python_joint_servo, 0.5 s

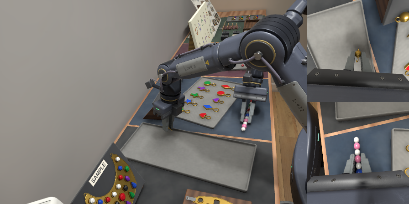R joints 37 35 57 125 -25 34 -57, 350 -47 856, -2 57 -82, 100 4 0, 15. L joints -25 43 -19 77 -12 57 2, 582 129 890, 16 3 -99, -24 -97 -7, 15. Torso joints 426. Base. Camera 205 719 1440, 49 -69 -53, -85 -50 -14
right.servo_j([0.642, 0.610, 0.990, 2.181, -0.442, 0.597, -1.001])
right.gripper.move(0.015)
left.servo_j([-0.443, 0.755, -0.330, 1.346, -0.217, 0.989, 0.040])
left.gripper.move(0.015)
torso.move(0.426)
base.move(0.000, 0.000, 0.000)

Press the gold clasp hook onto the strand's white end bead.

right.servo_j([0.642, 0.611, 0.989, 2.181, -0.442, 0.596, -1.001])
right.gripper.move(0.000)
left.servo_j([-0.513, 0.558, -0.193, 1.708, -0.337, 0.958, -0.319])
left.gripper.move(0.000)
